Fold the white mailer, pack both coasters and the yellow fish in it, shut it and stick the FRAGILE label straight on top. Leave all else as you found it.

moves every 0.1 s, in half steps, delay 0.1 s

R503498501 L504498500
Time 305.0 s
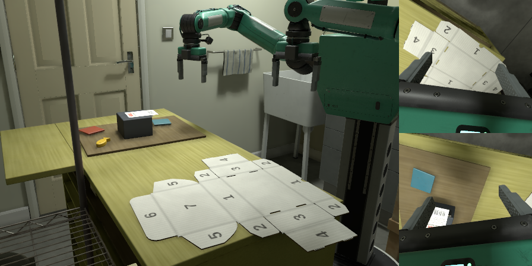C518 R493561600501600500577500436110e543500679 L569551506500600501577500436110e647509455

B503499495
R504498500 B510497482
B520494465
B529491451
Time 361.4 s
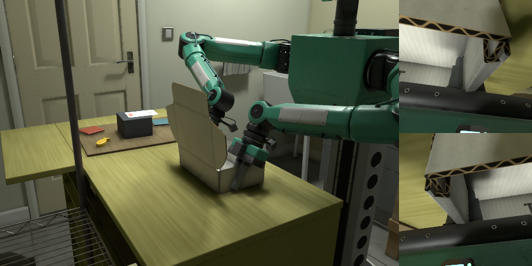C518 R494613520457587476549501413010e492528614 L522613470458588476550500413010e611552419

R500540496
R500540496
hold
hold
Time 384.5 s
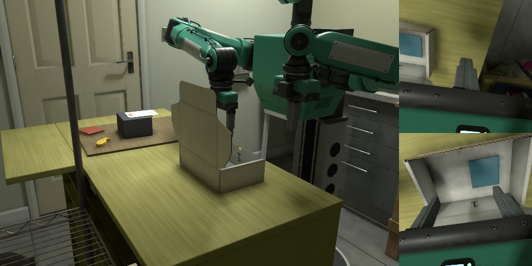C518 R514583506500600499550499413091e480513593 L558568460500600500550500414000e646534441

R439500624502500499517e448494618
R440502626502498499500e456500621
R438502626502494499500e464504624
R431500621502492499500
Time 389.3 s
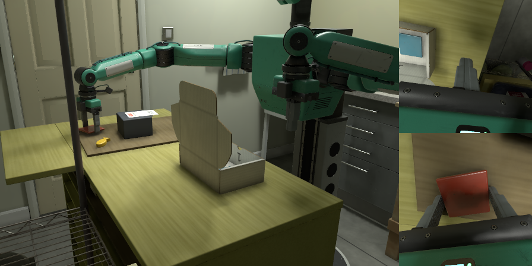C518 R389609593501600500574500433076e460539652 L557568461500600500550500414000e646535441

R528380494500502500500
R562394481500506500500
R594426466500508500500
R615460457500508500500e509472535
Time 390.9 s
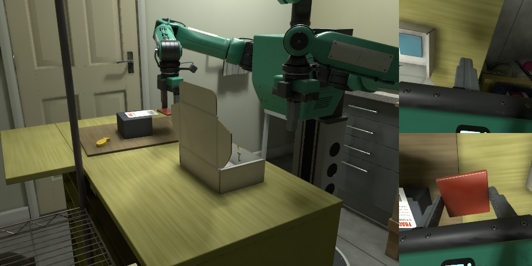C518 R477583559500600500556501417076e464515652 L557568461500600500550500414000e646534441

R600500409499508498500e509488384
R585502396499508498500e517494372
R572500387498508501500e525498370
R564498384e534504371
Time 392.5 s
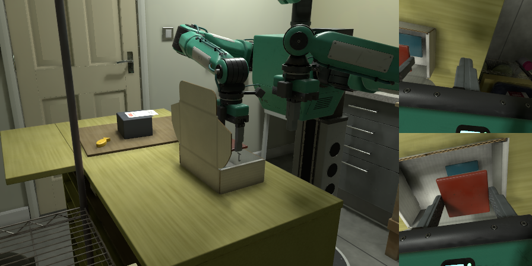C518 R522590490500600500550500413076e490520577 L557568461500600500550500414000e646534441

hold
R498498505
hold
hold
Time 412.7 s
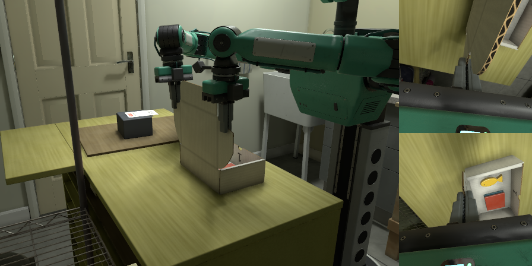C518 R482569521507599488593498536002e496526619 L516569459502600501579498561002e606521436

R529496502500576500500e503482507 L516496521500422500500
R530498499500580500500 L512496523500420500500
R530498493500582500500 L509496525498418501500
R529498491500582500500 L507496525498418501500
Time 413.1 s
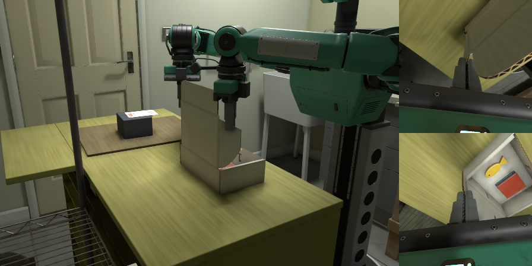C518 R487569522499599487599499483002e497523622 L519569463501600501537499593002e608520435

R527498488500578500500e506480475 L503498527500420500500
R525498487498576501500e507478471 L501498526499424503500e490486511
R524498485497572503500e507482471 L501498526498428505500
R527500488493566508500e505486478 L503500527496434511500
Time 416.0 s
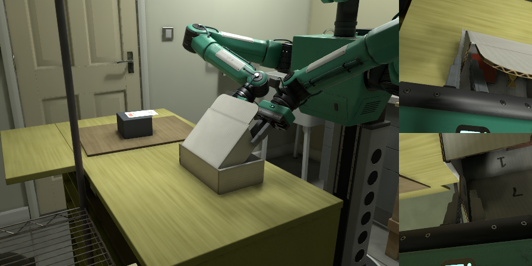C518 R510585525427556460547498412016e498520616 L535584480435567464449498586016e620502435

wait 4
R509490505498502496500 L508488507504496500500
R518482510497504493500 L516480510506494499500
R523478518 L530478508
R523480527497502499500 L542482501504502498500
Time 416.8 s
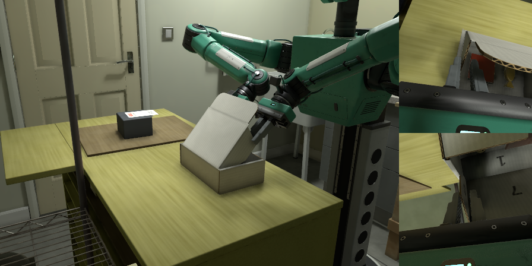C518 R512584526428557461545496411016e498520616 L536583480436568464447496585016e621501435

R517482532 L542496486507522492500e587524459
R508486533498500496500 L535510471511544486500e627552441
R500492533486496478500 L530518465513558485500e643574442
R493494534472494458500 L526520466515564489500e634564462
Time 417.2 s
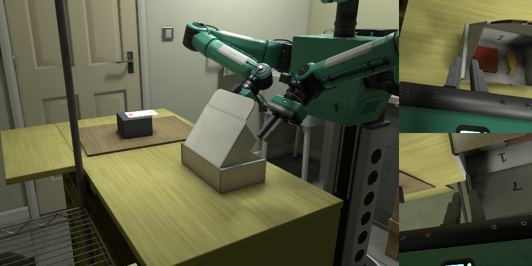C518 R515580532429558460545494411016e498518621 L544582478435573477461494592016e638506427

R491496535470494452500 L515518474514560496500
R492496532472494458500e516532629 L503514483512552503500
R493498527476494460500e523530610 L499514483511546506500
R493496523476494460524e528530606 L493514485510546508523e523538492
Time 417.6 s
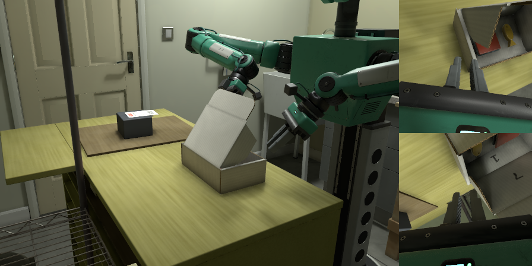C518 R513580539450567445542463417016e499525650 L547586472436575513501484599016e661516422

R492492521475494459500e533528599 L480510496512546512500e507568486
R493490523476494456500 L473510503514548516500e491590484
R496484515475494454500 L468506508514550522500e484586488
R499478503473494451500 L467506508515550528500e474588492
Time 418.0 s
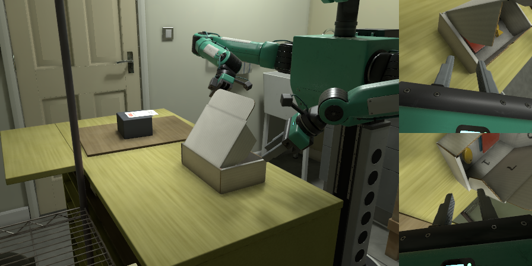C518 R512578543474568432529438427040e506530671 L543588469438568540535477591039e663528419

R503472492474492446500 L463504510517550534500e461588496
R503468483472492442500 L461504511521548543500
R506470480472492438500e501548506 L459506512525548550500
R505470478472490438500e495566498 L467504508525542557500e464560507
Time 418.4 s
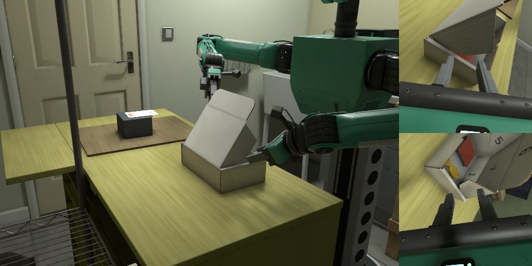C518 R512573542503558419504419442040e510534679 L535590471444546569569480570039e656547419

R508472479471488436500 L477502508525536557500e450596520
R510470478473486435500 L487498506515522539500e467586519
R510470478472484434500 L499504503507508516500
R512474482472482434500
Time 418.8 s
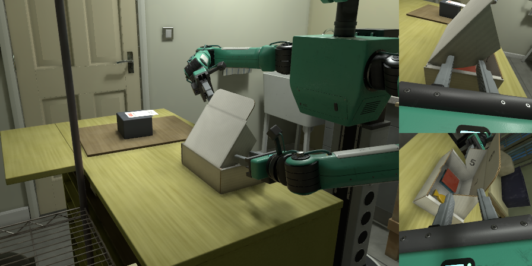C518 R512567537531533411468415457040e509548678 L529591472453515587588499548039e647565422

R510480489474482437500e501606464 L504498505
R506488495483488457500
R504496498492494482500
R504496500 L503498501
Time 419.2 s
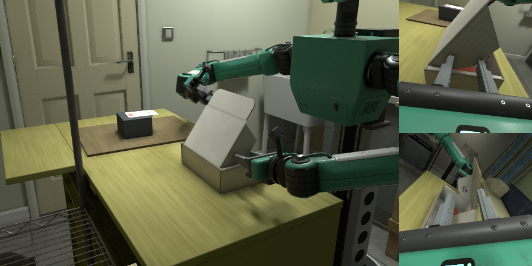C518 R513563534548501412439429465040e510566673 L529591472453514587588500548039e647565422

hold
hold
hold
R503500501
R504502500 L501498502
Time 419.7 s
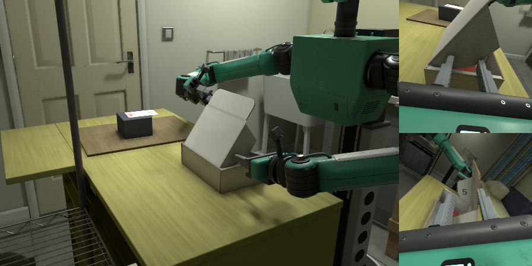C518 R513563534549500413438429466040e510567672 L529591472453514587588500548039e647565422

hold
hold
hold
R499490494503500497500e494504487 L492500510500502500482
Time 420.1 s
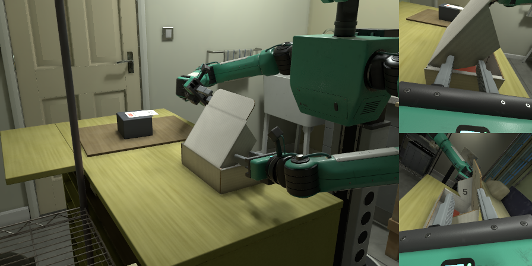C518 R513563534549500413438429466040e510567672 L529591472453514587588500548039e647565422

R496482482505500491500e491512475 L483504516
R495474469506500489500e486514465 L488508512
R495472460506502489500e484516455 L498512501
R508480455507502490500e485520452 L504518498
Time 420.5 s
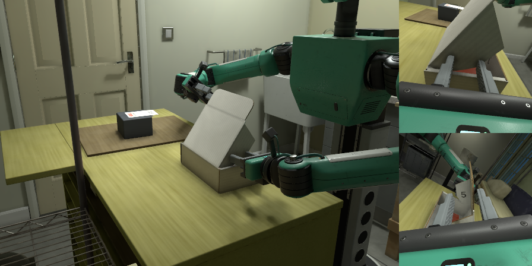C518 R512560529549500413434434463040e508569668 L527592474454514587588500547039e644566423

R519488454505500491478e488522453 L504520498
R519496465505500491500e492518462 L503520501
R514498476505502491460e495512474 L501520502
R508500490504502494500 L501526502
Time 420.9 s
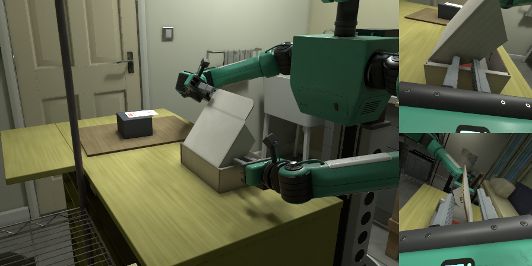C518 R515558521549500413430441461040e506572659 L527595473453513588588500547021e644568423

R503500497 L501532502
hold
hold
hold
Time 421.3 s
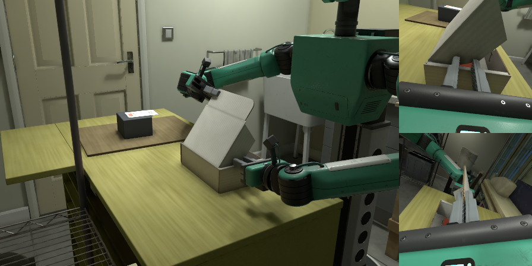C518 R516558520548500412428442461002e505573658 L527595473453510588588500547021e643570424

R503506501490498516500e508530494
R509510505481498535500
R512518508472498550500
R514522507466498561500
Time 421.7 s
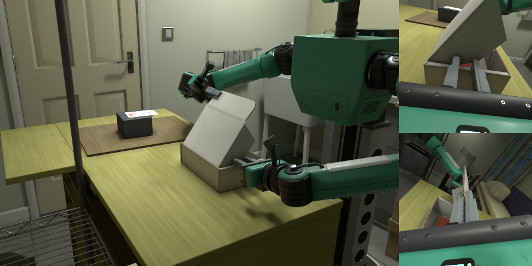C518 R517559521548500412439428466002e507577658 L527595473453510588588500547021e643570424

R511528506461498570500
R508530503460498573500
R505532502460498573500
R502532499462498572500
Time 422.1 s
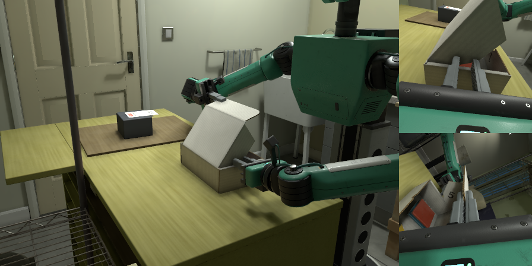C518 R520565522548500412482402490002e511587658 L527595473453510588588500547021e643570424

R497532497462498572500
R494530496463498569500e522542481
R493526494468498560500e516532482
R493518494475498546514
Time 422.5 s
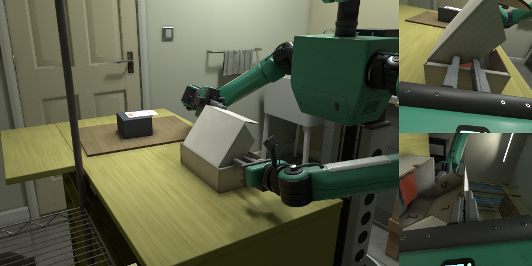C518 R519571522548500412531406517002e517598655 L527595473453509588588500547021e643570424

R497506497492498517500
R502496499507498490500
R502494499509500487500
R500498500504500494500
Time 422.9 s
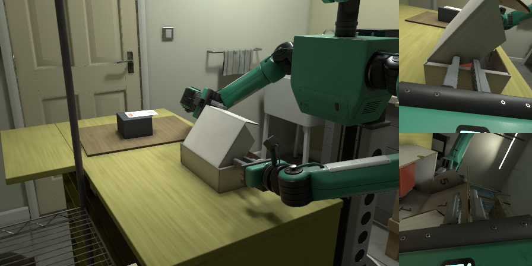C518 R519572522548500413538410521016e518600654 L527595473453510588588500547021e643570424

hold
hold
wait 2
R497492508512500477500
R492482521524500456500
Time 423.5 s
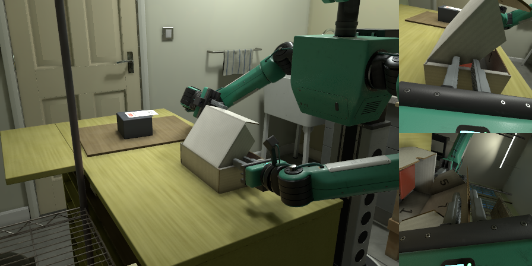C518 R519572522548500413537409521016e518599654 L527595473453510588588500547021e643570424

R483480540524500456500
R474480549519500474500
R465468533518500512500
R461448511520498550500e447404500
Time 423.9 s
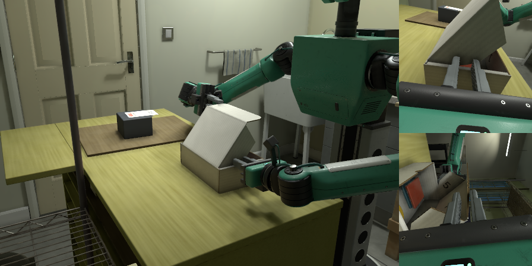C518 R516568529548501412512401505016e517593662 L527595473453510588588500547021e643570424

R461438496522494569500e437390478
R462436489522490573500
R476446471523486571500
R491458451524482568540
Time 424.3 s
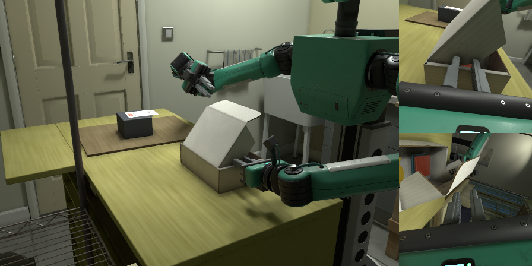C518 R508557530544534417552415493016e505573658 L527595473453510588588500547021e643570424

R512478438528478566540
R527494433529474566540
R534504434531470563527
R535510436531466559500e489420382
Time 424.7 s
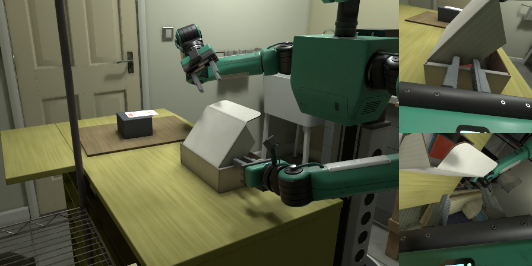C518 R510551518531568433588452492057e497556637 L527595473453510588588500547021e643570424

R534510434534464555500e498418378
R534510434537462553500e512420370
R535510436540458550500e525422366
R534510439542456545500e538424369
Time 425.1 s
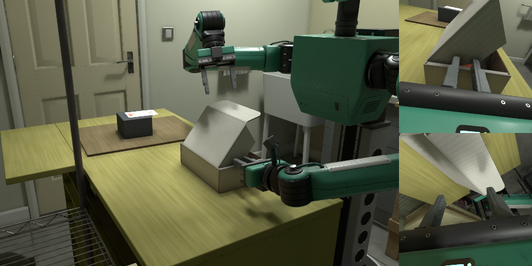C518 R517553504512590459599492511071e496539611 L527595473453510588588500547021e643570424

R526506451543456542500
R518502466542458536500
R509502485528474523500
hold
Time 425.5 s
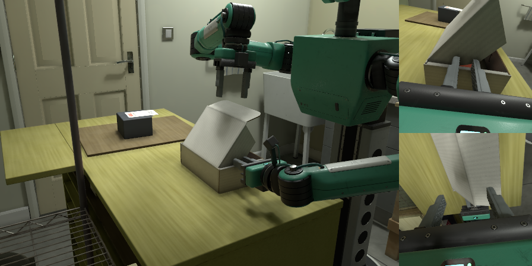C518 R523554493491599489589513544071e505524586 L527595473453509588588500547021e643570424

hold
R496500502
hold
R502506499
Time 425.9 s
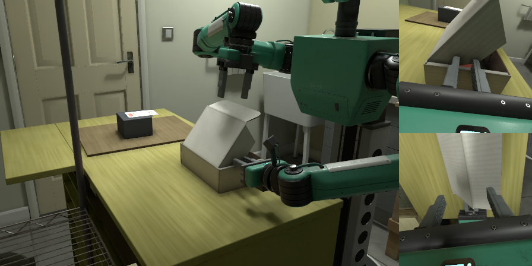C518 R523555493487599493587514548071e507522584 L527595473453510588588500547021e643570424

R503532507
R502554514
R500554511
R500542504
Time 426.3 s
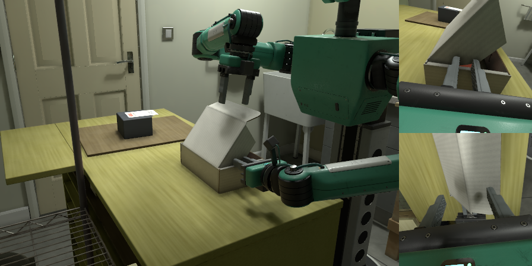C518 R524561494487599493587514548071e505526585 L527595473453509588588500547021e643570424

R504534505
R507534506
R510540507
R510546507e496522502
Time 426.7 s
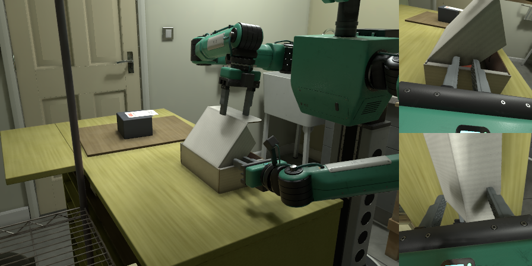C518 R525568495488599493587514548071e504531586 L527595473453509588588500547021e643570424

R506550504e497518503
R501550502
R495550498
R487546495
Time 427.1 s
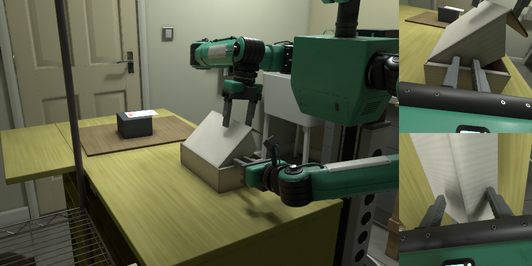C518 R528578496488599493587514548071e504535587 L527595473453509588588500547021e643570424

R481542493
R481532491
R484520494
hold
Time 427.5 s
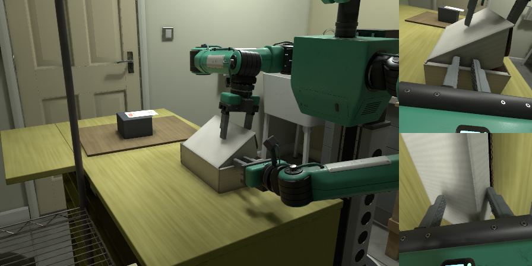C518 R525586495488599493587514548071e503540587 L527595473453510588588500547021e643570424

hold
R496502500
R498512501500502500500
R501520502
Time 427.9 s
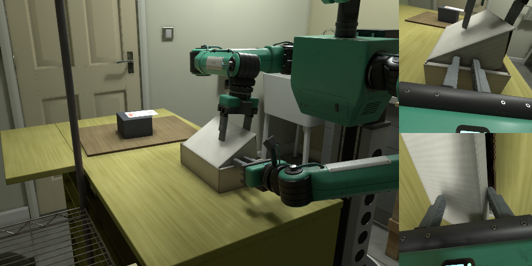C518 R525587495488599493587514548071e503540587 L527595473453509588588500547021e643570424

R503522503
R503518503499502503500
hold
hold
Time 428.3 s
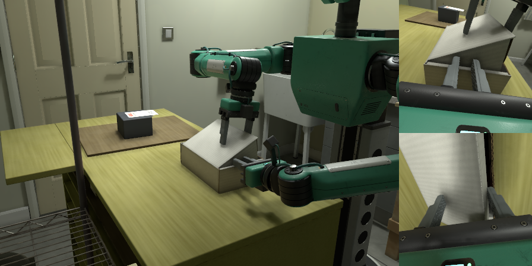C518 R526590495487599493587515547071e503542587 L527595473453510588588500547021e643570424

R498506501501500497500
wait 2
R503512503 L497518503491502495500
R507518506 L494506505
R510520507503500492500 L495496502
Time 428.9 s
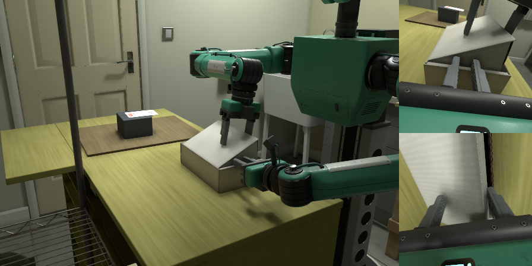C518 R526591496486599493587515546072e503542587 L527595473454510588589500546021e643570423

R510518507505500487500 L499486498
R509518505508500483500 L508478490
R507518506509500485500 L516476477497502499500
R507518506507500486500 L520476467e513476494
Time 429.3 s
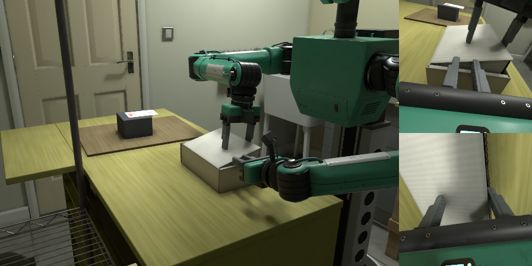C518 R528594496492600496588509547072e503545587 L527593472454513588589500546021e644568423

R504518505507500486500 L522474462
R502520505 L519476465
R502522504 L514482478
R502524504 L507490490
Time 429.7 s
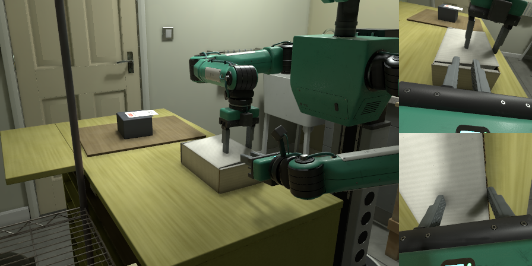C518 R528596497498600499588502547072e504546586 L531588464455514588589500545021e647563421

R502524504
hold
hold
hold
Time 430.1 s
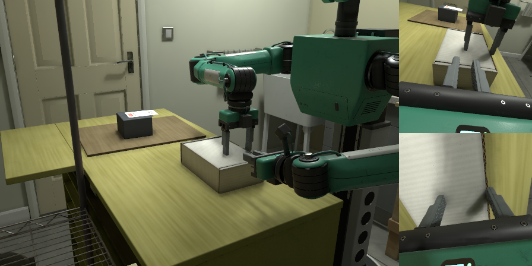C518 R529597497500600500588500547071e504547586 L532587463455514588589500545021e648563421

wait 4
L499500503
hold
hold
hold
R502492504 L501494502
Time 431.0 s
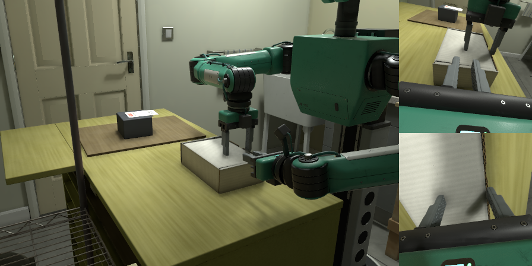C518 R529597497501600500588499547071e504548586 L532587463455514588589500545021e648563421

R500458504499500503500 L501488502
R498410505498500505500e497448499 L501480502
R494380516495500509500e496428511 L502474505495500502479
R479382542490500522500 L503472507472504510500
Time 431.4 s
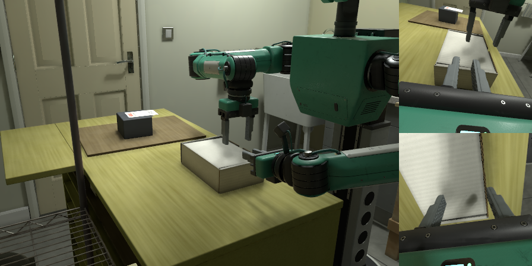C518 R528585497498600500588502547071e503543586 L532584463455514588589500545021e648562421

R461406570484502533460 L501476508447510519500
R444440595482502539460 L500474509436516522500
R434472611482502539474 L500478509435518521500e480442496
R431490614482502539500 L501478508437524520500
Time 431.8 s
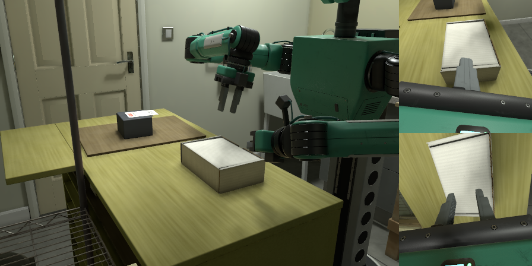C518 R519569513475596488585528544030e499530601 L532579464459540582591527532000e648554420

R432494612482502539500 L501476508438528517500
R433496614482502539500 L502478510437532515500
R433494614482502539500e507510644 L503478512440534512500
R433494614482502539500e518518648 L504480514441538509500
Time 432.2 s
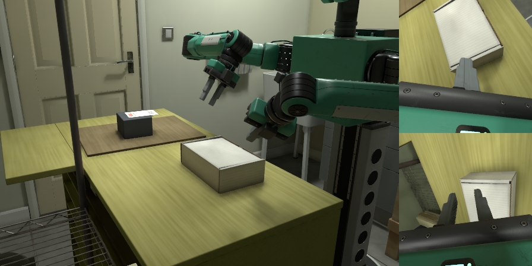C518 R504567536449582476574557537030e496530631 L532575465468570564589545496000e643543420

R433494614482502539500e531522653 L503480516442542507500
R431494614482502539500 L502482519444544503500
R431494614480502539500 L505482520446546498500
R433494614480502539500 L505484520449548494500e437444526
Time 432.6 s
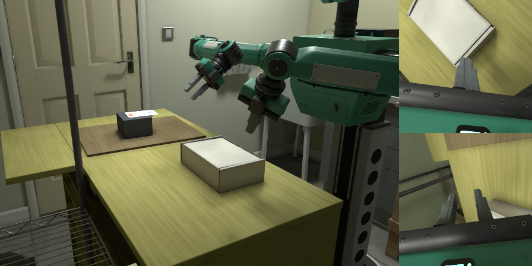C518 R489566560428561467554580527030e502534663 L532571469480590538579538451000e634533422

R433494614480502539500 L504484518450550492500e431448531
R433494614483500540500 L505488515452550486500e432454535
R434496611483500540500 L505494511456548485500
R433508609481502537500 L502496505474530490500
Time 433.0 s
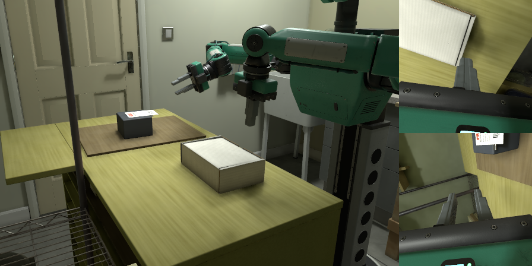C518 R474566584414532461529595514030e522542695 L533569472497600508555508417000e621522428

R439524600483500532500
R464540567491500519500
R485544531 L503500497500500500500
R495528509501500502500
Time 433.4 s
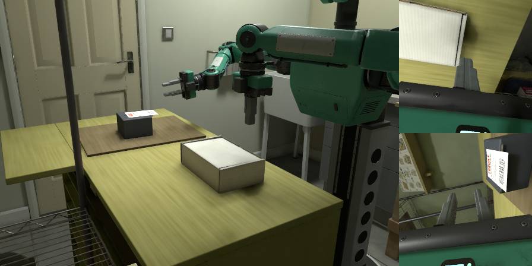C518 R463572602410512459512599505030e540544710 L533568473500600500548500412000e616519431

R500510500
L504498500
hold
hold
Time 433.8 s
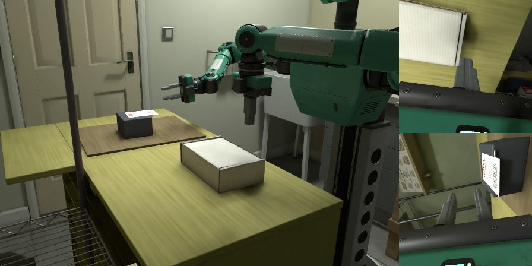C518 R462575602410512459511599505030e540544710 L533568473500600500547500412000e616519431

hold
R501496497 L504500498
R501494497 L505500498
hold
hold
